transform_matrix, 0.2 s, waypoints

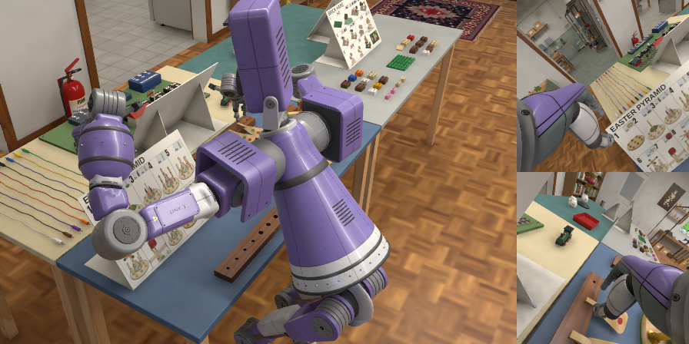R 635 -425 85, 9 -3 -100, 17 -98 5, 18, tips 15 24 124, 15 70 125, 7 43 74, -10 40 66. L 382 359 389, 0 0 -100, -100 -4 0, 24, tips 15 -19 124, 15 -75 126, 6 -43 74, -10 -40 66. Base. Camera -684 946 1167, 54 -61 -58, -74 -67 0
right matrix: 0.981 0.171 0.092 0.635 0.175 -0.984 -0.031 -0.425 0.085 0.047 -0.995 0.085; gripper: 0.018; thumb: 0.015 0.024 0.124; index: 0.015 0.070 0.125; middle: 0.007 0.043 0.074; ring: -0.010 0.040 0.066
left matrix: 0.038 -0.999 0.000 0.382 -0.999 -0.038 0.001 0.359 -0.001 -0.001 -1.000 0.389; gripper: 0.024; thumb: 0.015 -0.019 0.124; index: 0.015 -0.075 0.126; middle: 0.006 -0.043 0.074; ring: -0.010 -0.040 0.066
base: 0.000 0.000 0.000

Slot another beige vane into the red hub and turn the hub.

right matrix: 0.981 0.173 0.089 0.638 0.177 -0.984 -0.036 -0.426 0.081 0.051 -0.995 0.060; gripper: 0.013; thumb: 0.015 0.028 0.124; index: 0.015 0.065 0.125; middle: 0.007 0.044 0.073
left matrix: 0.038 -0.999 0.000 0.383 -0.999 -0.038 0.001 0.359 -0.001 0.000 -1.000 0.389; index: 0.014 -0.075 0.125
